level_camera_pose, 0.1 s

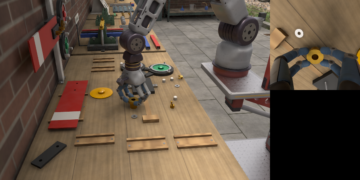R -11 497 838, 1 100 0, -82 1 57, 26, tips 18 -21 131, 18 21 131, -18 20 131, -18 -20 131. Base. Camera 522, 0 47 88, 100 1 0
R497624460501600500418501557026t500500500i500500500m500500500r500500500 B500500500

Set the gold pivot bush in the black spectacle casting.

R497624460501600500418501557023t500503500r500502500
